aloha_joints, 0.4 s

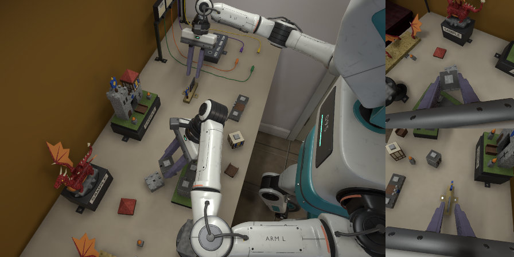R joints 72 38 -48 57 -95 99 -73, 591 -284 929, 2 42 -91, 100 -4 0, 28. L joints 82 21 -80 101 -129 113 109, 537 146 949, 43 37 -82, 65 -76 0, 44. Torso joints 335. Base. Camera 349 446 1715, 17 -51 -84, -95 -31 0
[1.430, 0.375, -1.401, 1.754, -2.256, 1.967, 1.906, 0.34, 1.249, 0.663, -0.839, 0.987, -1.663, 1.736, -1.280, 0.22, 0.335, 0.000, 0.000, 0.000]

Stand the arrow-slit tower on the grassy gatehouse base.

[1.554, 0.210, -1.546, 1.523, -2.062, 1.995, 2.210, 0.26, 1.245, 0.663, -0.839, 0.987, -1.663, 1.732, -1.283, 0.22, 0.338, 0.000, 0.000, 0.000]
